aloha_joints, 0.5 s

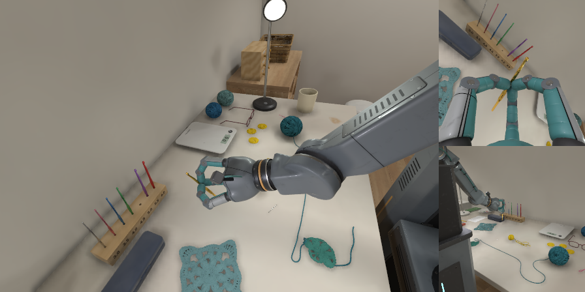R joints 86 20 125 12 -32 81, 97 -604 152, 3 -89 -45, -97 -15 22, 2, tips 0 -11 133, 7 4 133, -7 5 133. Torso joints 326. Camera 357 -421 512, -70 -34 -63, -38 92 -7
[1.496, 0.345, 2.175, 0.215, -0.564, 1.422, 0.02, 0.000, -0.011, 0.133, 0.007, 0.004, 0.133, -0.007, 0.005, 0.133, 0.326]

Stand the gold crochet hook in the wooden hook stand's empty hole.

[1.473, 0.683, 1.882, 0.318, -1.054, 1.816, 0.00, 0.000, -0.006, 0.130, 0.000, 0.000, 0.128, 0.000, 0.000, 0.128, 0.326]
